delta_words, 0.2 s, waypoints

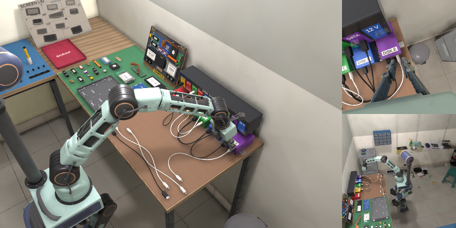R 246 998 849, 29 94 19, 53 0 -85, 21. Base. Camera 1082, -1 69 72, 100 1 0

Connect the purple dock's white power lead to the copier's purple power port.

R left 15 up 28 near 11 cw 9 B500500500
